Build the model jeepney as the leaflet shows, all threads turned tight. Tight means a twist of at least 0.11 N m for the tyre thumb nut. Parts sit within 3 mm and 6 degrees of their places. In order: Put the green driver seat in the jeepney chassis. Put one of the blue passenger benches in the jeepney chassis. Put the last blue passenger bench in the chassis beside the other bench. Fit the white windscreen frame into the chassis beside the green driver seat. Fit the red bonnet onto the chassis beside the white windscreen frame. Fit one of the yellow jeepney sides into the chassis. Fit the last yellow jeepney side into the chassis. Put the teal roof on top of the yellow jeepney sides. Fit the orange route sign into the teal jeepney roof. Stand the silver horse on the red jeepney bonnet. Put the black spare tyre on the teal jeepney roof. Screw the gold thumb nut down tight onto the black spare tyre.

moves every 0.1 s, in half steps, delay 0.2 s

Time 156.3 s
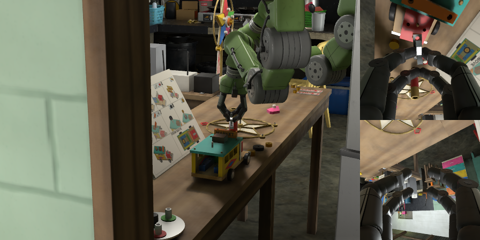C516 R546591792459571558415493448023t518481646i518520646m482519647r482481647e609589704 L538633723493597522401491512002t518507646i518488647m482495646r482505645e555586633

L507534501483532507500
L503526500488524505500
L501512499493512505500
hold
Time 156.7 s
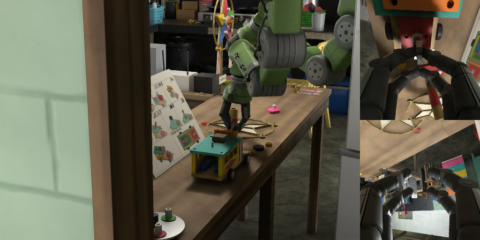C516 R546591792459571558415493448023t518481646i518520646m482519647r482481647e609589704 L540642725490599507409488540002t518507646i518489646m482495646r482505645e555584643

hold
L500498497501500499500
hold
hold
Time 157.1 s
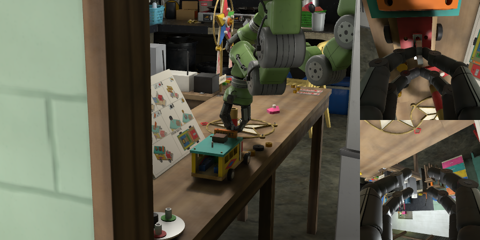C516 R546591792459571558415493448023t518481646i518520646m482519647r482481647e609589704 L540643725489599506411488543002t518507646i518489646m482495646r482505645e555583644

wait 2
L500502494500498500500
L498508493499498499500
L500510494
L500510497
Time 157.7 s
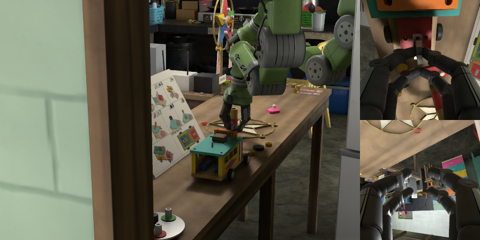C516 R546591792459571558415493448023t518481646i518520646m482519647r482481647e609589704 L539644724489599505410488543002t518507646i518489646m482495646r482505645e555584644

L500512497
L500512497
hold
hold
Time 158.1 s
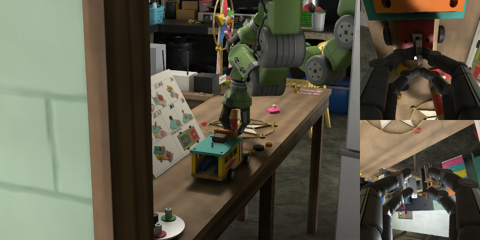C516 R546591792459571558415493448023t518481646i518520646m482519647r482481647e609589704 L539646724490599505410489543002t518507646i518489646m482495646r482505645e555584644

L501500496
hold
R503498497t500497500i500503500m500503500r500497500 Lt500490496i500518492m500514493r500486493
R518494492t500491500i500509500m500509500r500491500 L500500497501498499500t500497499i500506498m500505498r500495498
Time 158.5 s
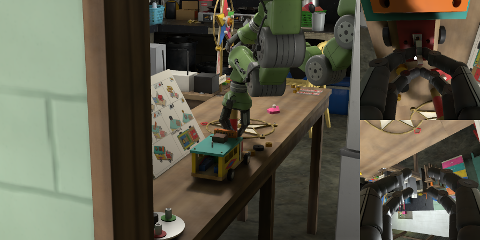C516 R546591792459571558415493448023t518481646i518520646m482519647r482481647e609589704 L539647724490599505410489543002t518507646i518489646m482495646r482505645e555584644

R539490487500498497500t500487500i500513500m500513500r500487500 Lt500501500i500499500m500499500r500501500
R558502477498498496500i500510500 L500500497500500500500t500501500i500499500m500499500r500501500
R570520467497498494500 Lt500502500i500498500m500498500r500502500
R571536451494498492500 Lt500502500i500498500m500498500r500502500
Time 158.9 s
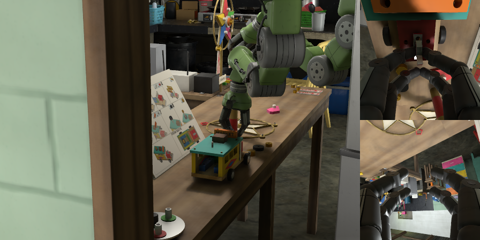C516 R552590790459571557415494447042t518471646i518529646m482528647r482472647e612590700 L539647724490599505410489542005t518509647i518487647m482494646r482507646e555584644

R563550439492496490500 Lt500506500i500495500m500493500r500506500
R547562432489496488500 Lt500511499i500490499m500488500r500511500
R532570429485498487500 L500496497t500509500i500493500
R515576430484496485500 L501482499i500497500r500508501
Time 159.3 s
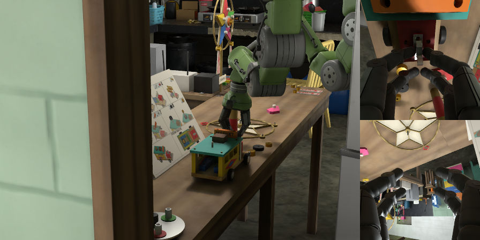C516 R565598781462576553416496446049t518467646i518532646m482533647r482468647e619591690 L539647724490599505410489542010t518511647i518485647m482491646r482509646e555584644

R501580433482496484500 L501466499m500496500
R493582439479496484500 L500450497506498503500
R487584445478496483500 L495440493513492506500r500501500
R486584453476496481500 L489432488519488509500
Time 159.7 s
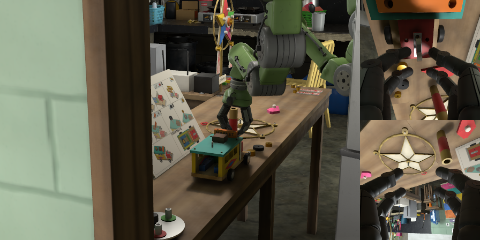C516 R569615766470585543417499444049t518467646i518532646m482533647r482467647e626592679 L539643724490599505410489542025t518520647i518479647m482481646r482519647e555583644

R484584461475496480500 L484428482525486511500
R484584470475496480500 L473430476526484513500
R486584477474496482500 L463434472526482513500
R491580483475496483500 L456440468526482513500
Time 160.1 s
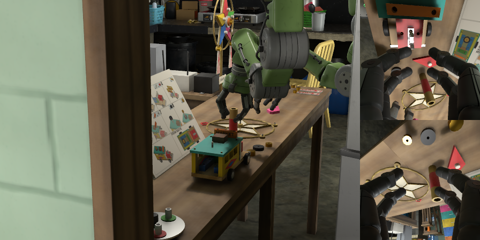C516 R566637755483596524419501441049t518467646i518532646m482533647r482467647e624593683 L536627722482596521408476531025t518520647i518479647m482480646r482520647e556585633

R492572490477498484500 L450446463525484514500
R494558495481498485500 L445450459523484513500
R498542496485498489500 L444456458522482514500
R501522499491498495500 L441460455521482516500
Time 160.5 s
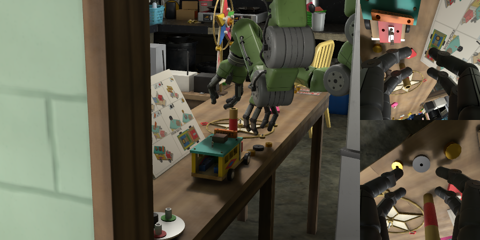C516 R564653752495600507420500439049t518467646i518532646m482533647r482467647e619594689 L527615716471589534408464515025t518520647i518479647m482480646r482520647e557586623

L437464454521482516500
L435466452519482515500
L434468451518480513500
L430468453516480515500
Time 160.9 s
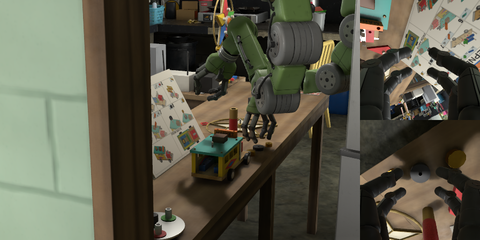C516 R564659751500600499421500438049t518467646i518532646m482533647r482467647e615594694 L513606707457579543412454496025t518520647i518479647m482480646r482520647e559588612

L427472450515480513500
L425474449512480511500
L425476449509480508500
L422476446507480507500
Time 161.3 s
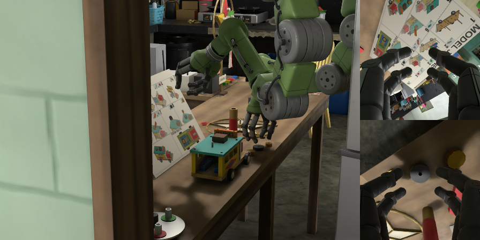C516 R564659751500600500421500438049t518467646i518532646m482533647r482467647e615594693 L497599696443568546418447477025t518520647i518479647m482480646r482520647e562589604

L422476446507478504500e501496511
Re500506500 L419478446507478501500e494494519
L419480446504480498500
L418482445504482496500
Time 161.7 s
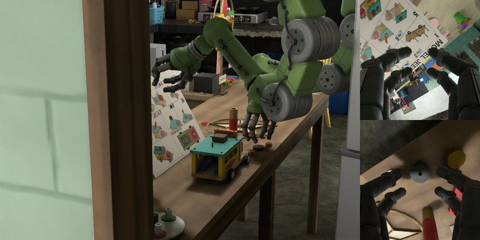C516 R564659751500600500421500438049t518467646i518532646m482533647r482467647e615593693 L479594685434563541425446461025t518520647i518479647m482480646r482520647e563589605

L418482445504480493500
L418486445505480491500
L421488445505482488500
L429492450506486487500
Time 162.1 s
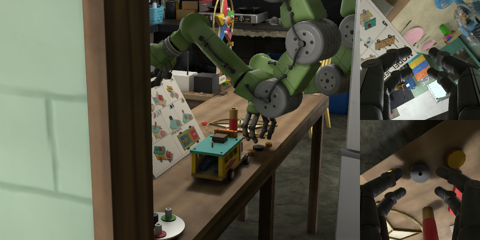C516 R564659751500600500421500438049t518467646i518532646m482533647r482467647e615594693 L461590673431564533430451449025t518520647i518479647m482480646r482520647e557588612

L440496459505488488500
L456502468504490493500
L473508479503492494500
L488506489
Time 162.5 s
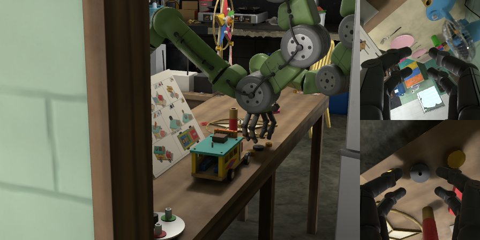C516 R564659751500600500421500438049t518467646i518532646m482533647r482467647e615594693 L443588661434569528432460438025t518520647i518479647m482480646r482520647e544585617

hold
hold
hold
hold
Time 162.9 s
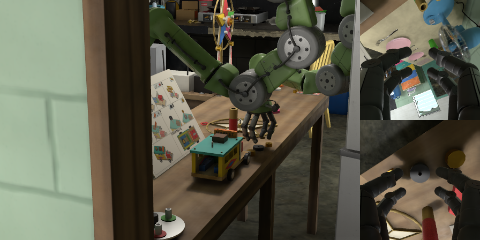C516 R564659751500600500421500438049t518467646i518532646m482533647r482467647e615594693 L440590659435571527433462436025t518520647i518479647m482480646r482520647e542585617

L501500499
R500500500
hold
hold
hold
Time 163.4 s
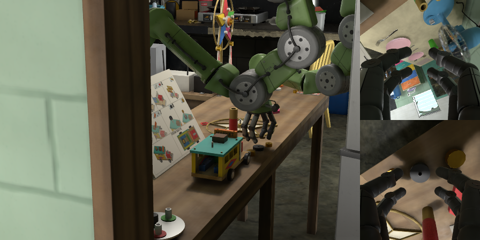C516 R564659751500600500421500438049t518467646i518532646m482533647r482467647e615594693 L440590659435571527433462436025t518520647i518479647m482480646r482520647e542585617

R503512500t500504500i500495500m500495500r500505500
R504526498500502500500
R503530497t500504500m500494500r500505500
R503528497t500504500i500495500m500494500r500505500
R501520499t500504500i500495500m500494500r500505500
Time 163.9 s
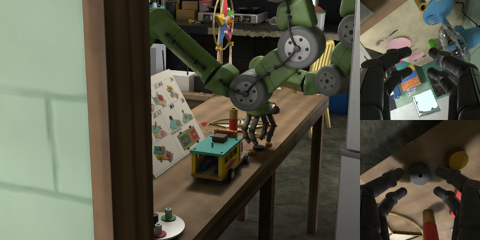C516 R564662751500600500421500439043t518470646i518529646m482530647r482470647e615595694 L440590659435571527433462436025t518520647i518479647m482480646r482520647e542585617

R501512499t500504500i500495500m500494500r500505500
R501506499t500504500i500495500m500494500r500505500
Rt500504500i500495500m500494500r500505500
Rt500504500i500495500m500494500r500505500
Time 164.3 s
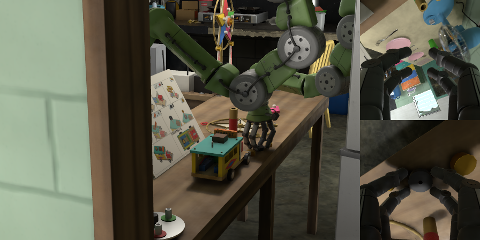C516 R564667751500600500421500439032t518475646i518523646m482522647r482477647e615596694 L440590659435571527433462436025t518520647i518479647m482480646r482520647e542585617

Rt500504500i500495500m500494500r500505500
Rt500504500i500495500m500494500r500505500
Rt500504500i500495500m500494500r500505500
Rt500501500i500497499m500496499r500504499
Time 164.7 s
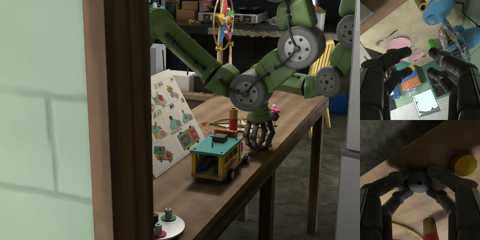C516 R564667751500600500421500439022t518480646i518518647m482516647r482482647e615596694 L440590659435571527433462436025t518520647i518479647m482480646r482520647e542585617

Rt500504498i500492497m500491496r500508496
Rt500506498i500490496m500489495r500511496
Rt500506498m500490496r500510496
Ri500492497m500492497
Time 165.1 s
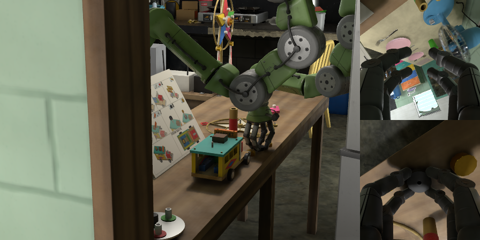C516 R564667751500600500421500439020t518480646i518516647m482514647r482483647e615596694 L440590659435571527433462436025t518520647i518479647m482480646r482520647e542585617

R500496500
R501490499
R501482499
R501470499
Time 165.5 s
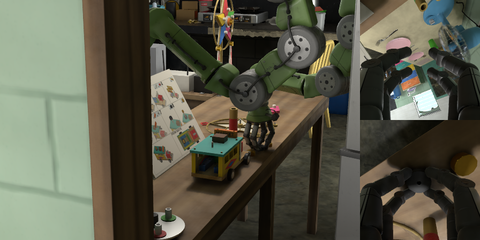C516 R564666751500600500421500439018t518481646i518516646m482513646r482484646e615595694 L440590659435571527433462436025t518520647i518479647m482480646r482520647e542585617

R503460500
R503462500
R501472499
R501484499
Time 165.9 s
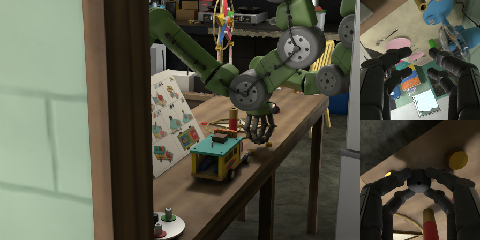C516 R564660751500600500421500439018t518481646i518516646m482513646r482484646e615595693 L440590659435571527433462436025t518520647i518479647m482480646r482520647e542585617

hold
hold
hold
R500482497509496508500
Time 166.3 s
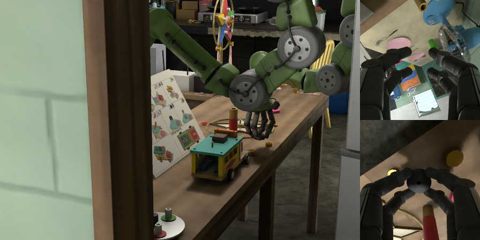C516 R564657751500600500421500439018t518481646i518516646m482513646r482484646e615594693 L440590659435571527433462436025t518520647i518479647m482480646r482520647e542585617

R497462494518490516500
R488448489527486521500
R478440483533484527500
R462438474534480534500
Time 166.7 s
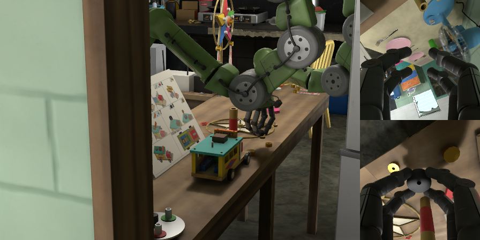C516 R563652751492599509424499435018t518481646i518516646m482513646r482484646e619594689 L440590660435571527433462436025t518520647i518479647m482480646r482520647e542585617

R447438463536476538500
R435442452535474539500
R428448440529472540500
R423456428520470534500
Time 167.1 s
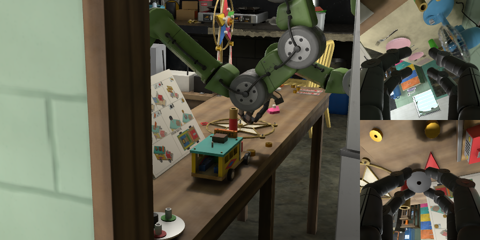C516 R553638745465588530435500424018t518481646i518516646m482513646r482484646e631593678 L440590659435571527433462436025t518520647i518479647m482480646r482520647e542585617

R424464418513468528500
R426470406502466515500
R432476399496466502500
R439482394491466486500
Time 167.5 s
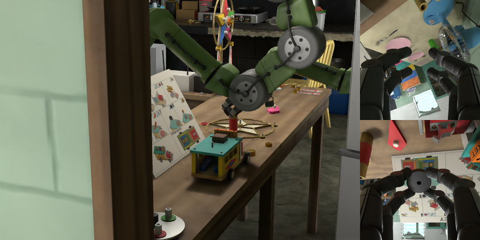C516 R533627726438573528457498410018t518481646i518516646m482513646r482484646e642592678 L440590659435571527433462436025t518520647i518479647m482480646r482520647e542585617

R449490389487466472500
R459496390485468460500
R468502393488470451500e379498523
R478508402493474448500
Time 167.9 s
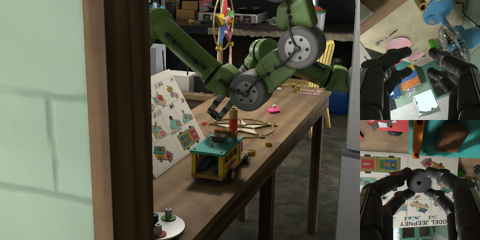C516 R522625702449585508479497402018t518481646i518516646m482513646r482484646e628593686 L440590659435571527433462436025t518520647i518479647m482480646r482520647e542585617

R487512413496476448500t500506498i501492497m501493498r501508497
R495518428499480453500
R500524446501484460500
R503528467501488469500
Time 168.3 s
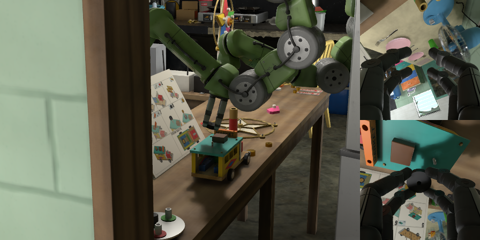C516 R519629683482598500495499400018t519482646i518516646m482513646r482484646e605589687 L440590659435571527433462436025t518520647i518479647m482480646r482520647e542585617

R502526483500490476500
R501516493
hold
R504500501500500500500
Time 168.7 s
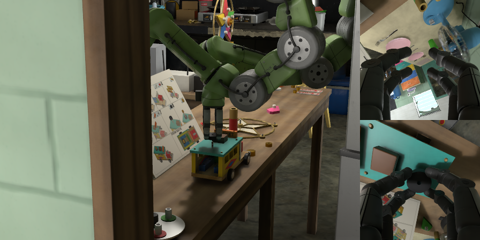C516 R520634678500600500502500400018t519482646i518516646m482513647r482484646e596586685 L440590659435571527433462436025t518520647i518479647m482480646r482520647e542585617

R504498501
hold
R504502501
R503504503499500499500i501491497m501493497r501508498
R503508503
